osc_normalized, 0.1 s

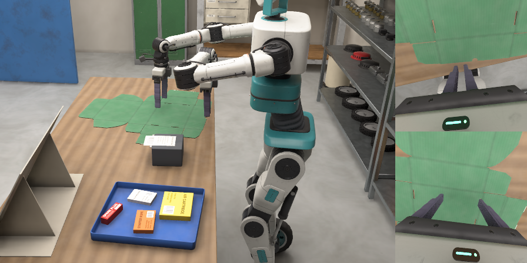R 551 -117 48, 1 2 -100, -1 -100 -2, 110. L 320 -15 53, -4 -1 -100, 6 -100 1, 18. Base. Camera 58 1769 868, 15 -88 -45, -98 -18 2

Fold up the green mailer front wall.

[-0.005, 0.009, -0.012, -0.008, 0.008, 0.001, -0.72, -0.014, -0.008, -0.018, 0.002, 0.018, 0.000, 0.72, 0.000, 0.000, 0.000]
